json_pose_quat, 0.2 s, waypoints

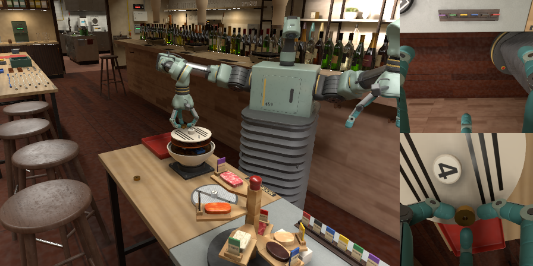R 347 -354 961, 0 0 -100, 25 -97 0, 33, tips 0 -25 132, 21 12 132, -21 12 132. L 527 363 1141, 0 0 -100, 0 -100 0, 142, tips 0 82 147, 71 -41 147, -71 -41 147. Base. Camera 1375 259 1411, -82 -43 -37, -46 89 0
{"right": {"position": [0.347, -0.354, 0.961], "rotation": [0.001, -0.992, -0.126, 0.000], "gripper": 0.033, "thumb": [0.000, -0.025, 0.132], "index": [0.021, 0.012, 0.132], "middle": [-0.021, 0.012, 0.132]}, "left": {"position": [0.527, 0.363, 1.141], "rotation": [0.000, 1.000, 0.000, -0.001], "gripper": 0.142, "thumb": [0.000, 0.082, 0.147], "index": [0.071, -0.041, 0.147], "middle": [-0.071, -0.041, 0.147]}, "base": [0.000, 0.000, 0.000]}

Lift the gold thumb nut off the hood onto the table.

{"right": {"position": [0.345, -0.354, 0.961], "rotation": [0.001, -0.979, 0.203, 0.000], "gripper": 0.034, "thumb": [0.000, -0.025, 0.133], "index": [0.022, 0.013, 0.133]}}
